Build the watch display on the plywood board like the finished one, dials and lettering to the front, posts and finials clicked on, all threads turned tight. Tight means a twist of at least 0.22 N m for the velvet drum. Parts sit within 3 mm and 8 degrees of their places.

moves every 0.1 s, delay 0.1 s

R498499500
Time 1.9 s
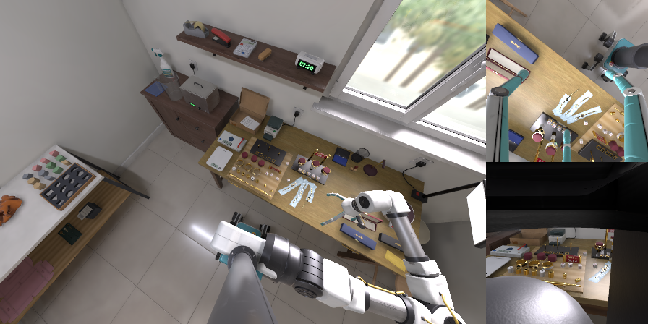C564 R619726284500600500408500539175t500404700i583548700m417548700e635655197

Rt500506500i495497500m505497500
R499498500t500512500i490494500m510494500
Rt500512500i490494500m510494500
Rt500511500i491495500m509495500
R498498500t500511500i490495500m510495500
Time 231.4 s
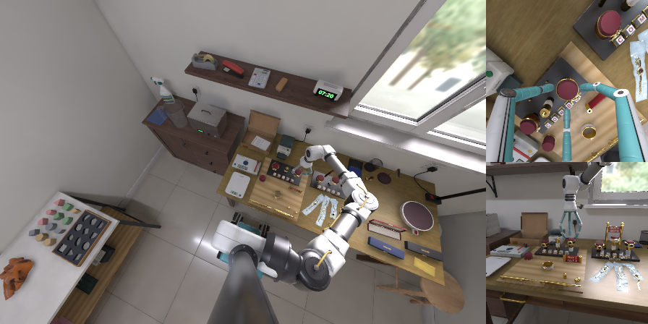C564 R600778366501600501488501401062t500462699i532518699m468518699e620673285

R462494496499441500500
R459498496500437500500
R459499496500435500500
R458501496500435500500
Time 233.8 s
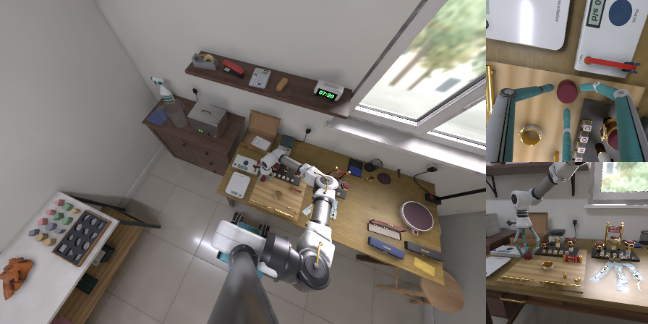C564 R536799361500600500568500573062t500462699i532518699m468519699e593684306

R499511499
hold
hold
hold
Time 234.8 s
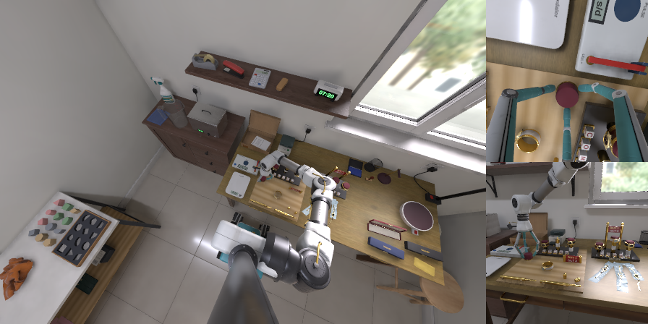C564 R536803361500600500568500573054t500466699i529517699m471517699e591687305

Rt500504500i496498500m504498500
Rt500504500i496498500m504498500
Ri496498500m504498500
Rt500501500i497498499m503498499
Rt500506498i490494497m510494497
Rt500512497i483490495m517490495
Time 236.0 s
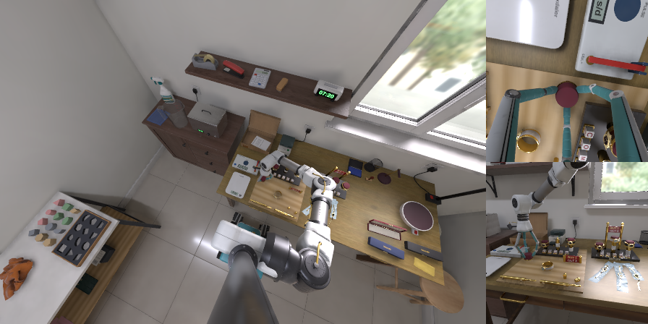C564 R536803361500600500568500573043t500472698i524514699m476514699e591687305

R506486502500497500500
R517475505500494500500
R528467509500490500500
R537460511500487500500
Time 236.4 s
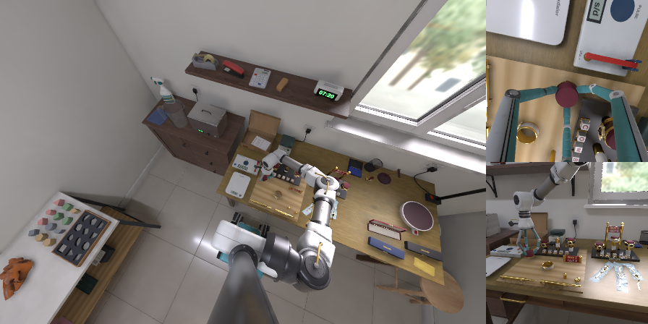C564 R539798361500600500565500576043t500472698i524514699m476514699e594685305

R542457512500485500500
R544456512500485500500
R544457513500484500500
R547460514500480500500
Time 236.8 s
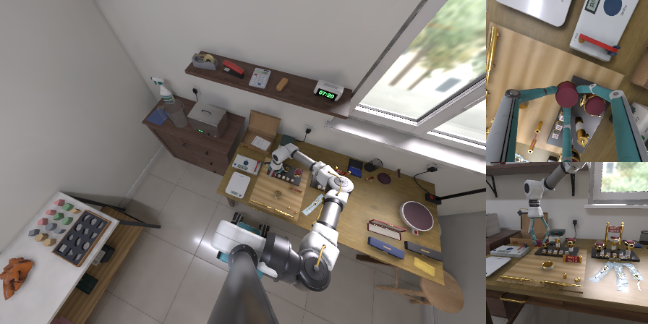C564 R554784366500600500551500586043t500472698i524514699m476514699e603676302

R550466515500475499500
R554474516500469499500t500513497m519490494
R554482516500465499500
R544494513500470500500
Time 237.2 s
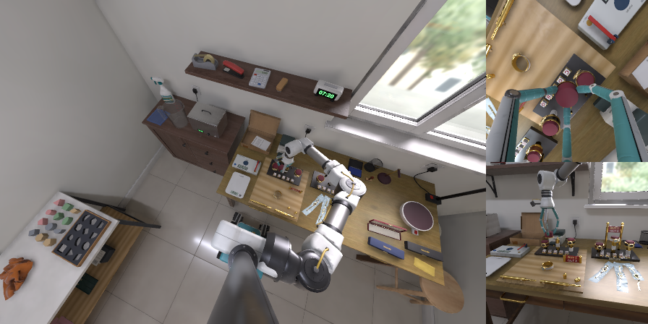C564 R571773371500600500523500597043t500472698i524514699m476514699e610669298

R530505508500478500500
R515508504500488500500
hold
hold
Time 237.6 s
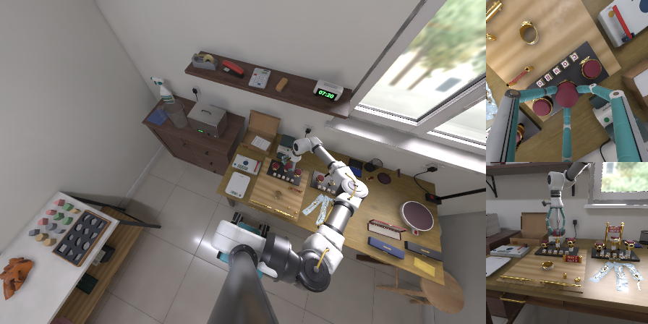C564 R581774374499600500498500600043t500472698i525514699m476514699e611670296

hold
R499499499500500499500
hold
hold
R499501499
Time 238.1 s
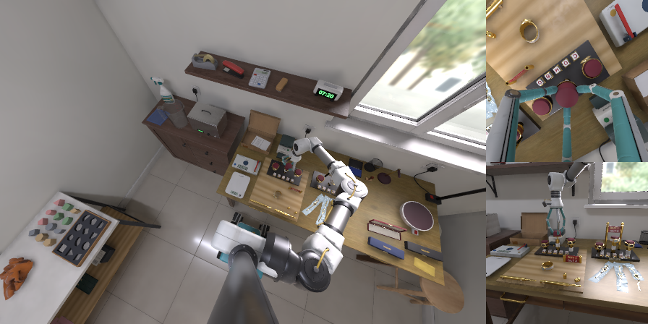C564 R581775374500600500498500600043t500472698i525514699m476514699e611670296

R499503499
R499505499
R499506500
R499506500
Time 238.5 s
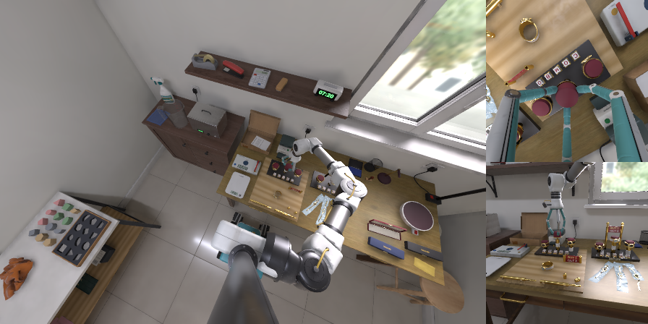C564 R582776374500600500498500600043t500472698i525514699m476514699e611670296

R499505499
R499505499
R499504499
hold
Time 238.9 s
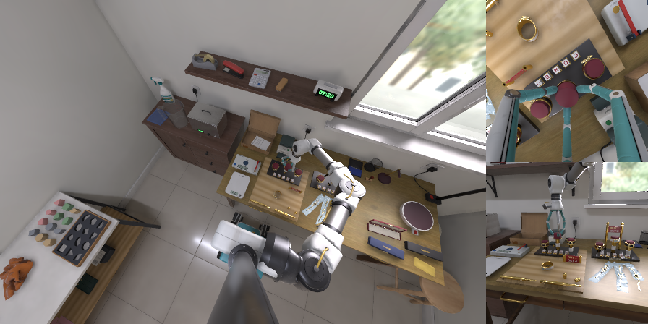C564 R582778374500600500498500600043t500472698i525514699m477514699e610672296

hold
hold
R499500499500510500500
R499500499500530500500
R499500499500547500500
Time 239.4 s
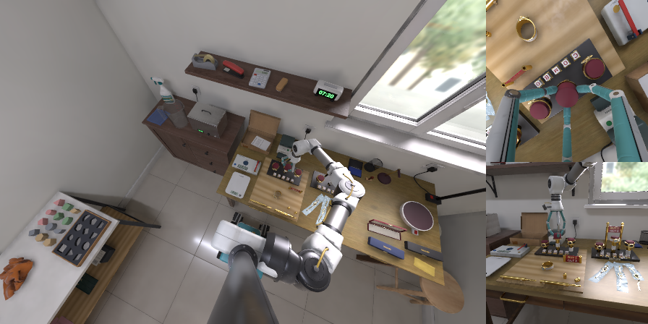C564 R582779374500600500500500600043t500472698i525513699m477514699e610672297

R499500499500557500500
R499500499500560499500
R499500499500561499500
R499500499500562500500i480491494m517489495
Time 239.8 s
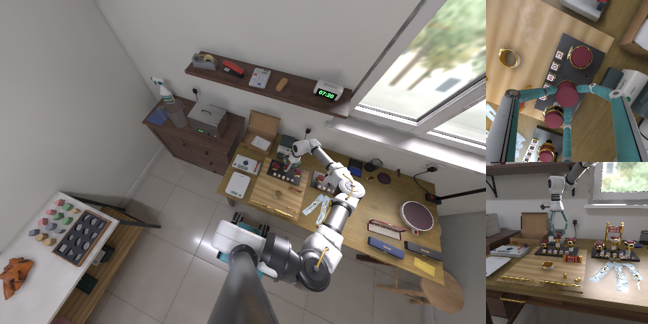C564 R582779374500600500556500583043t500472698i525513699m477514699e610673296

R499500499500562500500
R499500499500562500500
R498500499500562500500
R498500499500562499500
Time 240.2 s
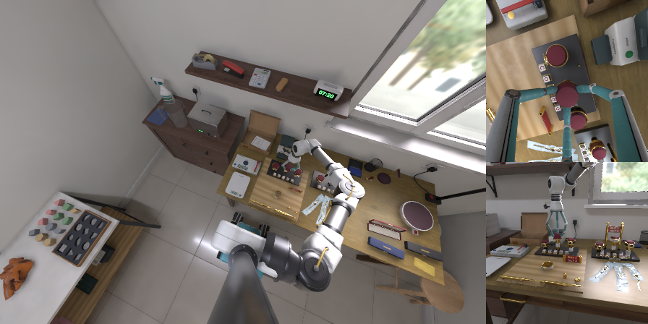C564 R582779374500600500597500526043t500472698i525514699m477514699e610673296

R498500499500562499500
R498500499500561500500
R498500499500561500500
R499500499500561500500
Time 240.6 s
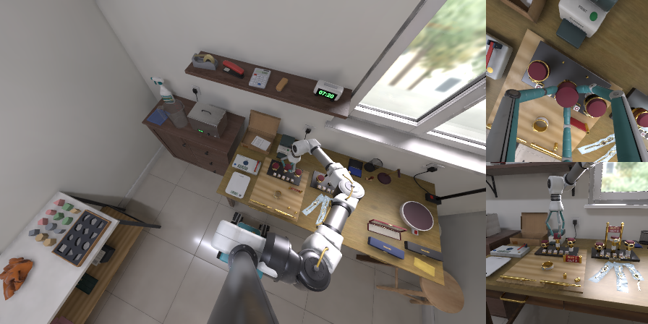C564 R582779374500600500590500456043t500472698i524514699m477514699e610674296

R498500499500562500500
R498501499500562500500
R498500499500562500500
R498500499500561500500
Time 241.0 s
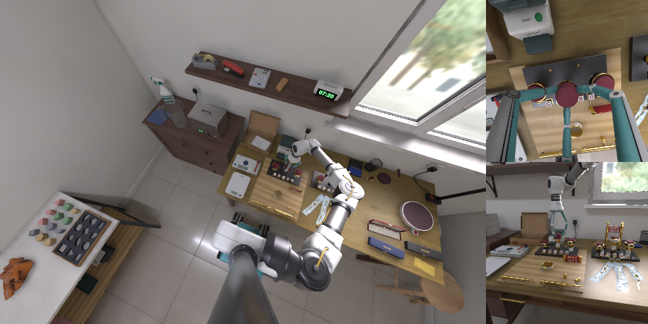C564 R581779374500600500538500408043t500472698i524514699m477514699e610674296

R498500499500561499500
R498500500500561499500
R498500500500561500500
R499500500500561500500
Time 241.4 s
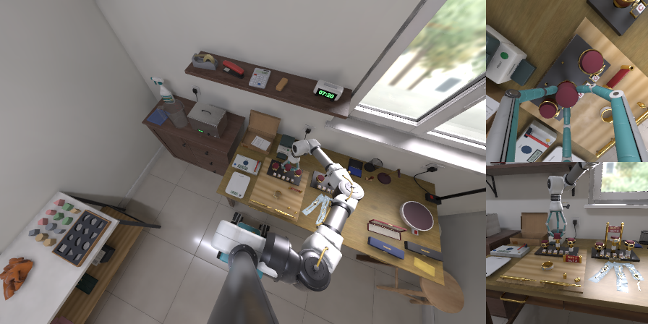C564 R581779374500600500468500405043t500472698i524514699m476513699e610675296

R499500500500561500500
R499500500500562500500
R499500500500562500500
R499500500500562500500
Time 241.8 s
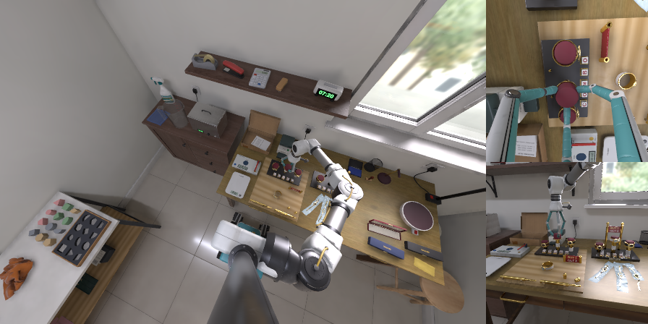C564 R581779374500600500414500450043t500472698i524514699m477514699e610676295

R499500500500561500500
R499500500500561500500
R499500499500561500500
R499500499500562500500
